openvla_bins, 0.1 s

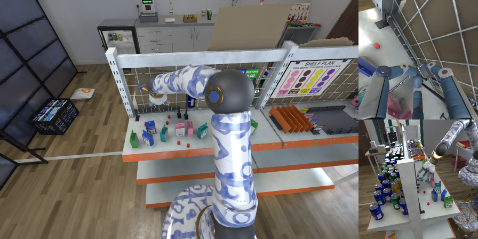R -111 -103 798, -8 12 99, 80 -58 14, 10, tips 0 -11 133, 15 9 149, -10 4 132. Base. Camera 682, 0 -68 -73

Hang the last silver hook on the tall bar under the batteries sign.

148 123 121 130 127 129 0 128 128 128 128 128 128 128 128 128 128 128 128
